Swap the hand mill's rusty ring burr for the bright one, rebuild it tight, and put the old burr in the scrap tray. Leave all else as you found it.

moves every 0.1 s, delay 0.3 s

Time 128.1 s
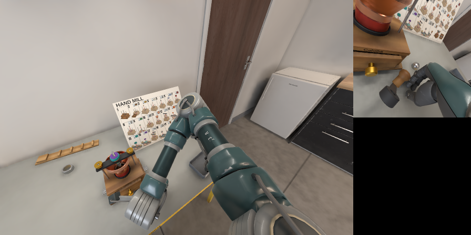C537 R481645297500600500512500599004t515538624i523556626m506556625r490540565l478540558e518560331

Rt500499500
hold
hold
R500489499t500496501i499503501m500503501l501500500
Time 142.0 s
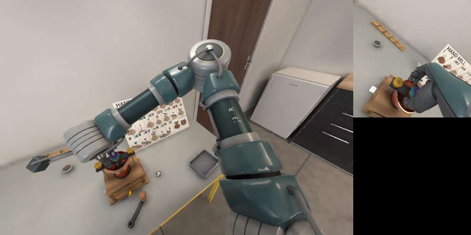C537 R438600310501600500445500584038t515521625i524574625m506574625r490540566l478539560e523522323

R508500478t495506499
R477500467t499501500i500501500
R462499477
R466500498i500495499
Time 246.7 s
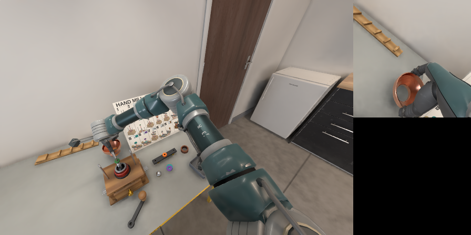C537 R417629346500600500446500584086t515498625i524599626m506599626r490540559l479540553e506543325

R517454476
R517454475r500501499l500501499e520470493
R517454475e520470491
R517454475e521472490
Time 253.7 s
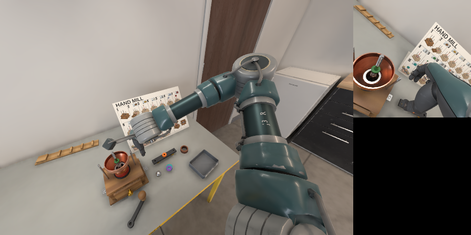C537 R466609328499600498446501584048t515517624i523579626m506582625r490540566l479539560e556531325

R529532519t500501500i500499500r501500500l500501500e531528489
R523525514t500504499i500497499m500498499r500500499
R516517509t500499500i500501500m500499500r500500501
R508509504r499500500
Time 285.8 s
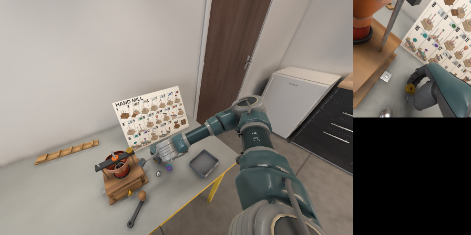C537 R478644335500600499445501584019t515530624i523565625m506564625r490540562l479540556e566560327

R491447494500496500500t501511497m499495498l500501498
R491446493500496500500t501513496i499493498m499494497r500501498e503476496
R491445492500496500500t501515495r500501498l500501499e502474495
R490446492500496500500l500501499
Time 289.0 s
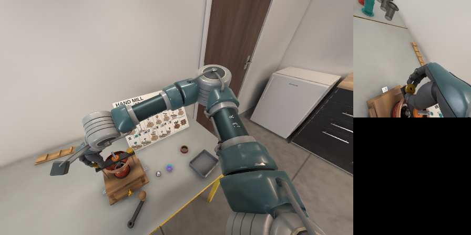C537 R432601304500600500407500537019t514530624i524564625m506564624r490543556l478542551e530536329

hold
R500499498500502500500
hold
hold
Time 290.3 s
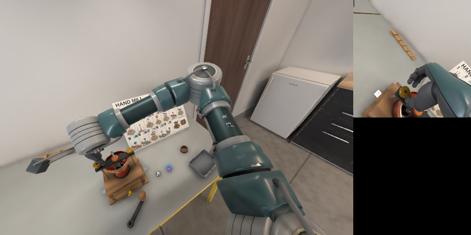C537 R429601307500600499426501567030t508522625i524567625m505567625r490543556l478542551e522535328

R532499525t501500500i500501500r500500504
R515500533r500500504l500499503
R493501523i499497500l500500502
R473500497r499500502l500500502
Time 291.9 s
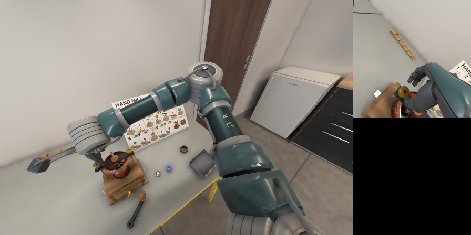C537 R429601307500600499426501567035t509520624i524570626m506570625r490540566l479539559e522534328

R532500524t501501500e541501508
R515500533t499500500
R493500523m499495499
R472500497m500499499
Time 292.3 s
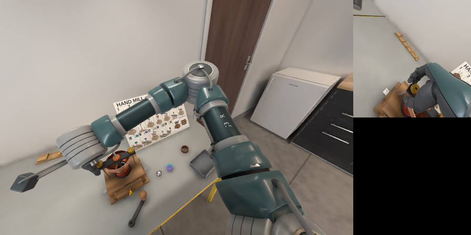C537 R433601303500600500426500567034t516524624i524570626m507576627r490540566l479539559e520534328

R467500473
R486500465m500501500
R508499474t508507500
R528500501t503503500
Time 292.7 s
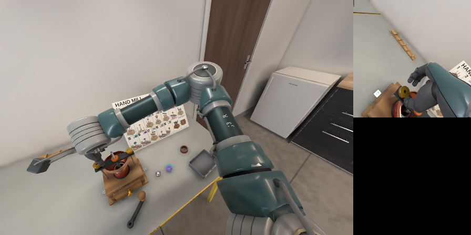C537 R429601307500600499426501567035t509520624i524570626m506570625r490540566l479539559e522534328

R532500525t501501500
R515501533t499500500
R493501523m499495499
R472500497m500499500e473498495
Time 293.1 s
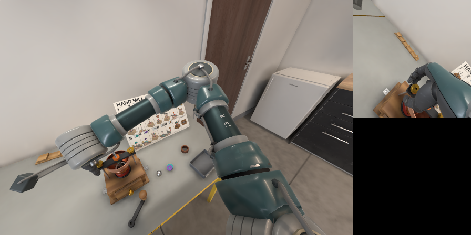C537 R433601302500600500426500567035t516524624i524570626m507576626r490540566l479539559e520533327

R467500473
R486499466
R508499474t508507500
R528500501t503503500
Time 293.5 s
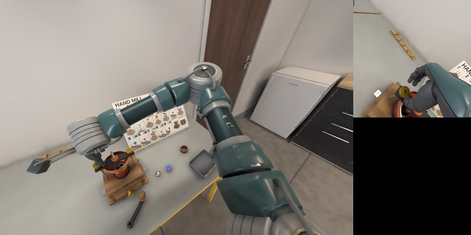C537 R429602307500600499426501567036t509520624i524570626m506570625r490540566l479539559e522535328

R532500524t501501500
R515501533t499500500
R493501524m499495499
R472499497
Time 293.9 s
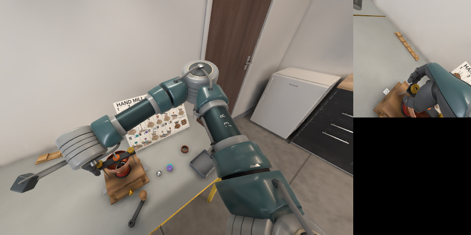C537 R433601302500600500425500567035t516524625i524570626m507576627r490540566l479539559e520533327

R468500473m500499500e459495490
R486500465
R508499474t508507500m500501500
R528499501t503503500
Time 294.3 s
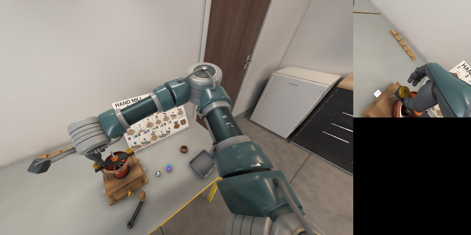C537 R429602307500600499426501567035t509520624i524570626m506570625r490540566l479539559e522535328

R532499524t501501500
R515501533t499500500m499496499
R493501524m500495499
R472500497
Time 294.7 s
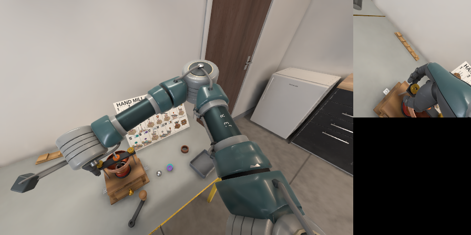C537 R433601302500600500426500567035t516524625i524570626m507576627r490540566l479539559e520533327

R467500473
R486500465
R508499474t507507500
R528500501m500501500e526497505
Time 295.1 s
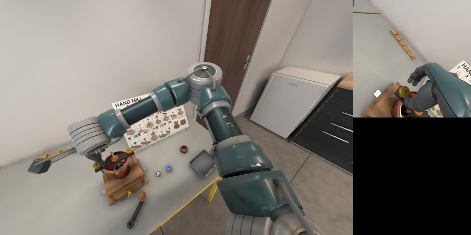C537 R429602307500600499426501567035t509520625i524570626m506570625r490540566l479539559e522535328

R531499524t501500500
R515501533m499497499
R493501524m499495499
R473500497
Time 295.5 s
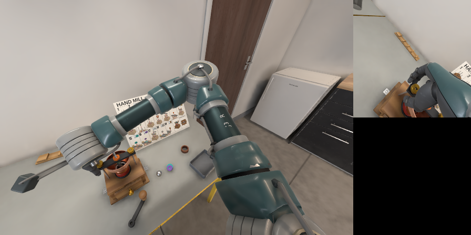C537 R433602302500600500425500567034t515524625i524570626m508576627r490540566l479539559e520533327

R468500473
R486500465
R508499474t506507499m500501500
R528499501t501503499
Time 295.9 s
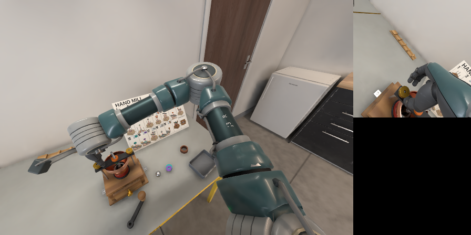C537 R429602307500600499426501567036t510519625i524570626m506570625r490540566l479539559e522534328

R531499524t500501500
R514501533m499496499e528503506
R493501523m500495499e503501501
R473500497
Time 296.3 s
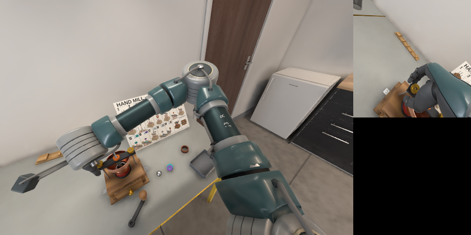C537 R433601302500600500426500567035t515524624i524570626m507576627r490540566l479539559e520534328

R468500473
R486500466m500501500
R505499472t506506499m500501500
R514500485
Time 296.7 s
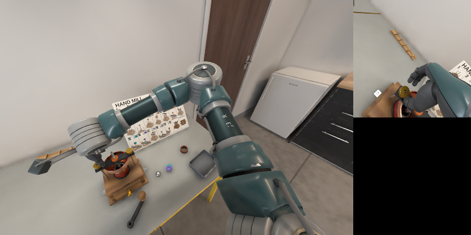C537 R429602307500600499426501567035t510520625i524570626m507570625r490540566l479539559e522534328

hold
hold
Rm499498500
hold
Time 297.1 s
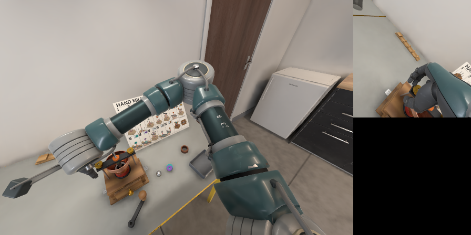C537 R430602298500600500426500567032t515524624i524570626m507572625r490540566l479539559e516533326

Rt500500501
hold
R501500499
Rm500498500
hold
Rm500497499
hold
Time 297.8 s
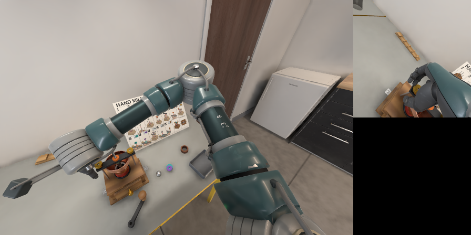C537 R430602299500600500426500567032t515524625i524570626m506571626r490540566l479539559e517533326

hold
R515501514
R525501529
R516501535
R494500523i499497499m499494498
R473499497m499500500e474498495
R467500473m500502501
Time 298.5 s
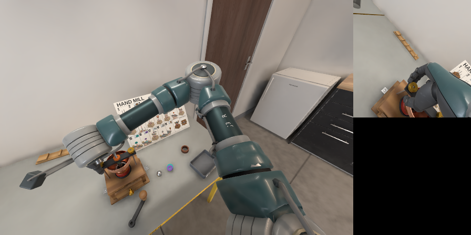C537 R435602304500600500425500567035t515524625i525573626m507574626r490540566l479539559e525534328

R485499465
R508499474t506506499
R529499501t501502499
R532500525
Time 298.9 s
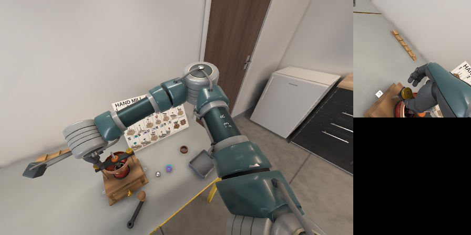C537 R428602305501600499426501567037t510518625i524570625m506569625r490540566l479539559e518534327

R515501533
R493501523m499494498
R473500497m500498499
R468500474
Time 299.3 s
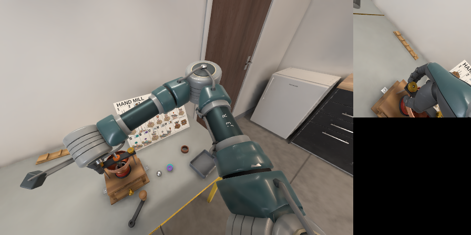C537 R433602302500600500425500567035t515524624i524571625m507577627r490540566l479539559e525534328

R486500466m500501500e474494492
R508499474t507506500
R528499501t502502500
R531499524
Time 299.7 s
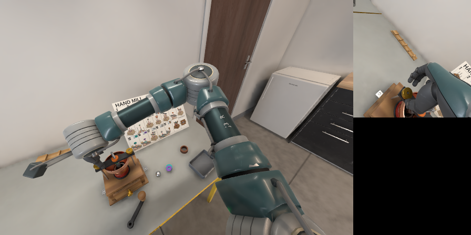C537 R429603307500600499426501567035t510520624i524571625m506570625r490540566l479539559e518535327

R515500533m499495499
R493501524m500494499
R473500498m500499500
R468500475
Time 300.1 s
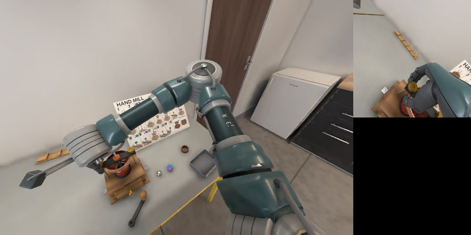C537 R435602304499600500425500567036t516523624i525574626m507575626r490540566l479539559e525533328

R488500477
R509499491500496501500t509506500
R518500503500478500500e535503508
R511499501500460500500t500501500e538502507
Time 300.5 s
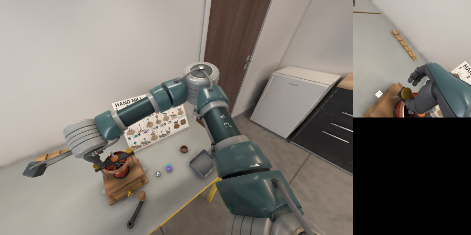C537 R428602306501600499426501567038t507518624i524571625m506570625r490540566l479539559e518534327

R502499499500466500500e524499503
R498499498500484501500
hold
hold
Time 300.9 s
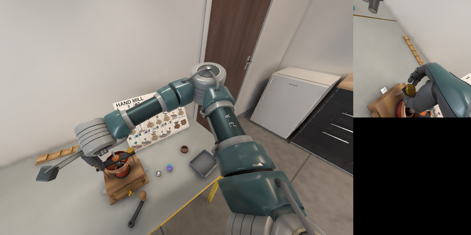C537 R432603304500600499410501544032t516523624i524570625m506570625r490540566l479539559e527535329

hold
Rt500504500i500496500m500495500
hold
Rt500504500i500496500m500495500
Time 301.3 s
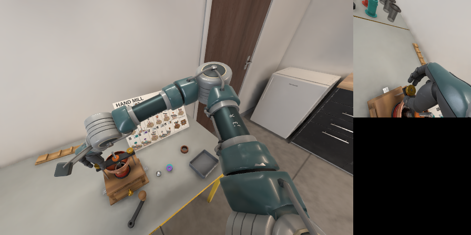C537 R431602304500600499405500531032t515523624i524570625m506570625r490540566l479539559e530535329

Rt500504500i500496500m500495500
Rt500504500i500496500m501500500
Rt500504500i500496500m500501500
Rt500508498i500497499m500495498
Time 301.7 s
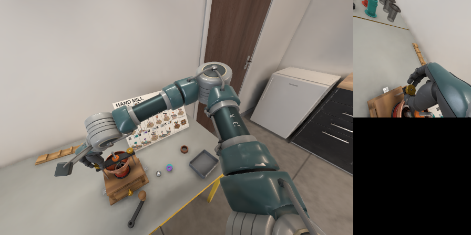C537 R431602304499600499405500531024t515527624i524567625m506566625r490540566l479539559e530535329

Rt503528489i498487495m499483493r500500498l500500498
Rt504537481i497482492m499478489r500500497l501500497
Rt504535483i497483493m499480490
R499499499501505500500m498479491r500500497l501501497
R499499499500514500500t503534484i498484494r500500497
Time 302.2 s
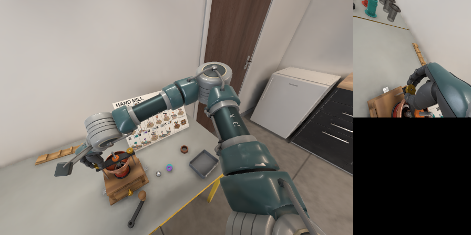C537 R431602304500600499405500531017t516531624i524562625m506565625r490540566l479539559e530535329

R499500499500527499500t503531486i498485495m499481492l500500498
R499500500500541499500t504532485m501480491r500500497l500500498
R499500500500551500500i498488495m500481491l500500498e458487487
R500500501500555500500t508529488i498490496m498481492r500501497l500501498
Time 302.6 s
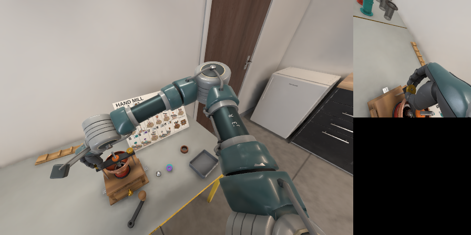C537 R431602304500600499408500538015t515532624i523561624m505564625r490540562l479540555e528534329

R501500502500555500500t512524491i498495498m497483493l500501498
R501499502500555500500t516520494i498498500m498484494
R502499502500555500500t520517495i498500500m498485494r499501499l500501499
R505500503500556499500t513514495i499504501m498485494e462505482
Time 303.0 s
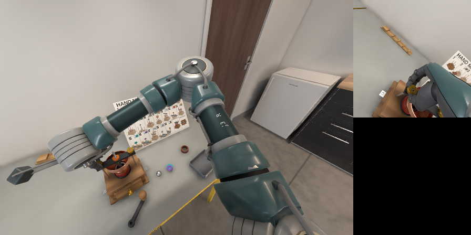C537 R431602304500600499440501580014t506533623i524557623m508567626r490540559l479540553e513530324

R507500501499546499500t500506498e471500483
R507500497499526499500t494506498i500498499r500501499
Rt494516493i499491497m500484494
Rt494520490i499490496r500502499
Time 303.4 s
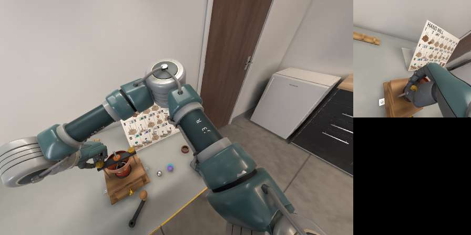C537 R431602305499600500521500598003t524543620i522556623m507566626r490541557l478541551e497531317

Rt494521491i498490497m500484494
Rt495515494i499493498m499488495r500501500
R504500496t497505498i499497499m499495498r500499500
Rt500499500i500500499m499500500
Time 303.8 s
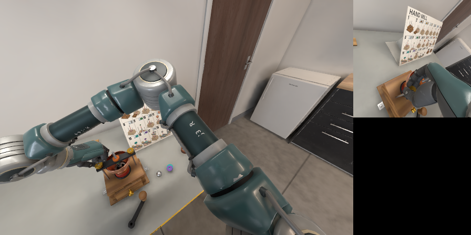C537 R431602305499600501542500591005t525540621i523558624m506563625r490542556l478542551e493530314

Rt499498500i500501499m500501499
Rt499498500i500501499m500501499
Rt497498500i500501499m500502499
Rt496494501i500504500m500505500r500500501l500500501
Rt490485502i500511501m500508500r500500503l500500503
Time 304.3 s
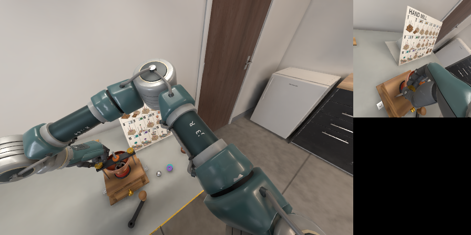C537 R431602305500600500542500591010t528538621i524561624m506565626r490542556l478542551e492530314

Rt487481502i499513501m500506500r500499504l500499503
Rt485483501i500508501r500498507l501498505
Rt494494501i500502501l500499503
Rt499501501r500499505l500500503
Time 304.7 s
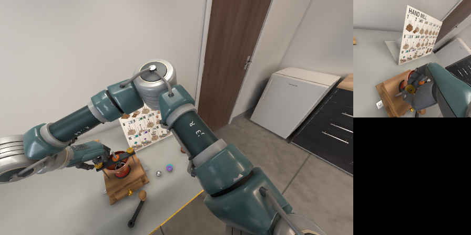C537 R431602305500600500542500591027t523528623i524569624m506572625r490542558l478541553e492530314

Rr500500502l500500502
Rr500500502
R500497499t501501500
R501487499500499500500l501500501
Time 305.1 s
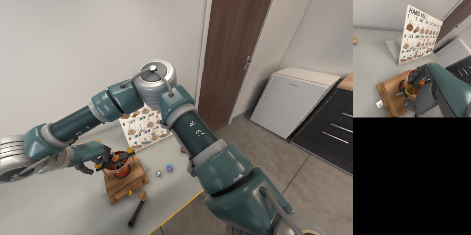C537 R431602305500600500542500591040t514519624i524573626m506573625r490540565l478540557e492530315

R502475500500497500500e509480496
R508464503500487500500e522466496
R515460508500475500500l500499501e539466503
R522471513500464500500
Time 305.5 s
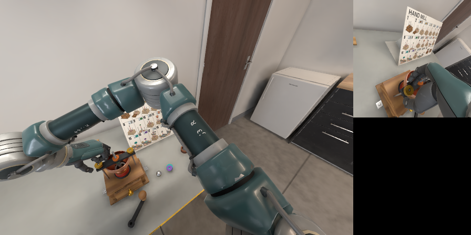C537 R431600305500600499542501591038t515520625i524573626m506573625r490540566l478540558e493529314

R526489516500458500500
R528506517501454500500e569518530
R529514517501452500500
R529518517501452499500
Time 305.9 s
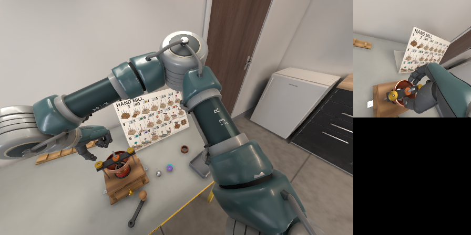C537 R438586309500600499505501600038t515520624i524573626m506573625r490540566l479539560e507517316

R528518516501453499500
R523519513501460500500
R517521509500470500500
R509521505500482500500
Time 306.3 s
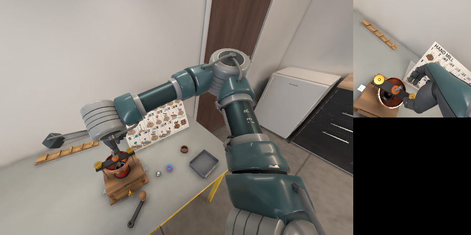C537 R449592316500600499442501582038t515520624i524573626m506573625r490540566l479539560e536526326

R503520501
R501512499500498500500
hold
R500500499
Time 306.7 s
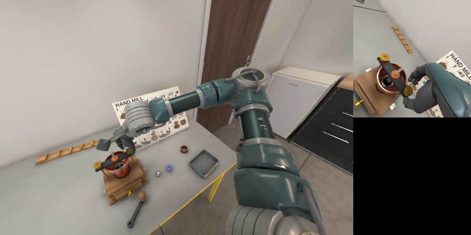C537 R455600320500600500416500555038t515520624i524573626m506573625r490540566l479539560e555537327

hold
hold
hold
Rt500503500i500497500m500498500
Rt500508500i500491500m500492500
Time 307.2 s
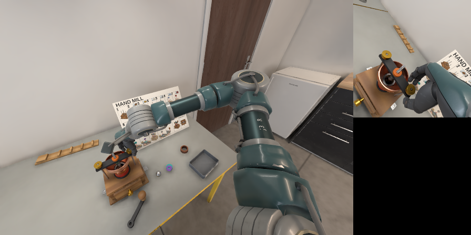C537 R455602320500600499416500554038t515520624i524573626m506573625r490540566l479539560e556539328

Rt500509500i500491500m500491500
Rt501514497i499493498m500494498r500500499l500500499
Rt500501500i500498500m500499500r500500499l501500500
Rt501510497i499494498m500495498
Rt503531488i498483495m499484494r500501498l500501498
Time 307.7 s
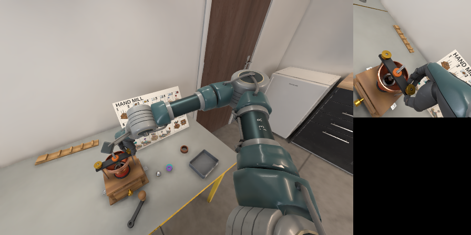C537 R455602320500600499416500554025t515527625i524566626m506567625r490540566l479539560e556539328

Rt507548472i496473488m499475487r500500497l500500497
R500499499500501500500t507551467i496472487m499474486r500500497
R500499499500509500500i495472487m500474486r500500497l501501498e494495500
R500499501500521500500t502544472i495479490m502473485r500500497l501501498
R500499502500535500500t501540476i496481491m501476488r500500497l501501498
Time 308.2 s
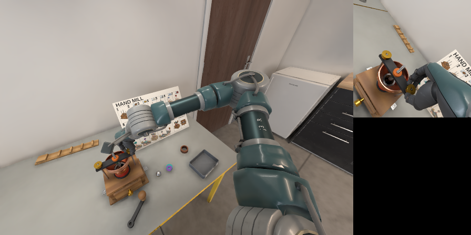C537 R455602320500600499416500554016t517532624i524562625m505563624r490540564l479539557e556539328

R500499502500547500500t499534482i497484493m501479490r500500497l500500498
R500499501500553499500t497528487i496489496m500482493l500500498e447486500
R499499502500555499500t497521491i495496498m498485494r500501497l500500498
R501499502500555499500t498513496i497499500m500488496l500501498
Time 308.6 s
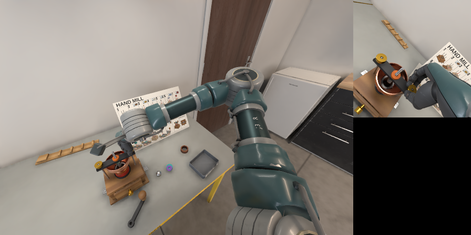C537 R455603320500600499427500568011t519535623i524558624m504564625r490540561l479540555e550537329

R503500502500555500500t500507498i499502501m500491497e452492492
R504500501500555499500t502506499i499503501m500491497r499501499l500501499e454477484
R505500500500552499500t503506499i499504501e458469478
R503499499501536499500t503511497i499497499m500488496r499502499e472477482
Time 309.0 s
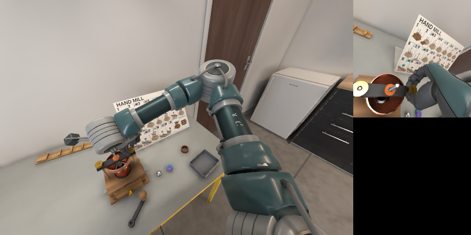C537 R455602320500600499489501599013t513533623i524556624m506567626r490541558l479540552e529533329

Rt504520494i498491497m499487495
R500500499500504500500t505516495i498491497m499491496
Rt506518495i498491497
Rt507520493i498490496m499491496
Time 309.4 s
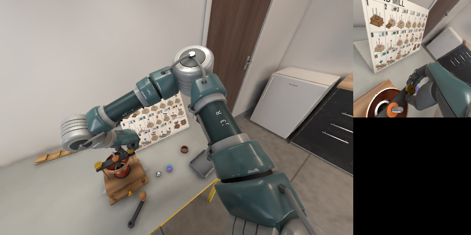C537 R455602321500600499560501580019t512530624i524563626m507564625r490542556l478541551e514524322

Rt504512497i499495498m500495498
R500499499t500501500i500499500m500499500
Rt500499500i500501500m500501500
Rt500498500i500501500m500501500
Rt500498500i500502500m500502500
Rt500498500i500503500m500503500
